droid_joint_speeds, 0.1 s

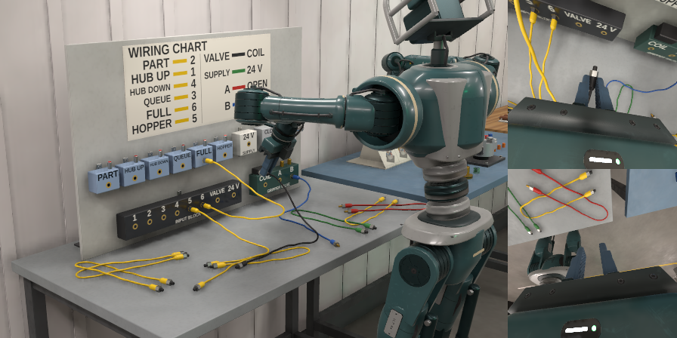R joints 109 75 -99 124 -69 105 -129, 300 -308 275, -26 0 -96, 1 -100 0, 27. L joints 94 37 -105 111 -120 73 -95, 506 133 176, 46 3 -89, 7 -100 0, 12. Torso joints 493. Base. Camera -848 1623 723, 66 -70 -26, -73 -68 -1

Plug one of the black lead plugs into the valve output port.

[0.01, 0.00, 0.01, 0.02, 0.01, 0.00, 0.02, 0.76, -0.07, 0.05, 0.01, -0.72, 0.09, -0.49, -0.76, 1.00, -0.001, 0.000, 0.000, 0.00]
